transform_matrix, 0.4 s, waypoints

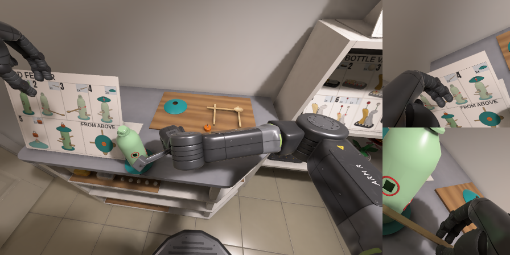R 426 92 64, 14 8 -99, 89 43 16, 6, tips 14 36 124, 24 57 125, 6 58 125, -10 42 57, -22 41 53. L 399 330 344, 0 0 -100, -97 -26 0, 40, tips 15 -19 124, 24 -75 126, 7 -74 125, -10 -40 66, -21 -39 59. Base. Camera 142 5 506, 66 2 -75, 3 -100 0
right matrix: -0.437 0.888 0.143 0.426 0.899 0.431 0.077 0.092 0.007 0.162 -0.987 0.064; gripper: 0.006; thumb: 0.014 0.036 0.124; index: 0.024 0.057 0.125; middle: 0.006 0.058 0.125; ring: -0.010 0.042 0.057; little: -0.022 0.041 0.053
left matrix: 0.260 -0.966 0.003 0.399 -0.966 -0.260 0.002 0.330 -0.001 -0.003 -1.000 0.344; gripper: 0.040; thumb: 0.015 -0.019 0.124; index: 0.024 -0.075 0.126; middle: 0.007 -0.074 0.125; ring: -0.010 -0.040 0.066; little: -0.021 -0.039 0.059
base: 0.000 0.000 0.000

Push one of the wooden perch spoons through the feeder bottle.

right matrix: -0.400 0.905 0.144 0.424 0.917 0.394 0.070 0.092 0.006 0.160 -0.987 0.064; gripper: 0.000; thumb: 0.015 0.044 0.122; index: 0.023 0.055 0.124; middle: 0.006 0.054 0.123; little: -0.021 0.041 0.053
left matrix: 0.260 -0.966 0.003 0.399 -0.966 -0.260 0.002 0.329 -0.001 -0.003 -1.000 0.344; index: 0.024 -0.074 0.126; middle: 0.007 -0.075 0.125
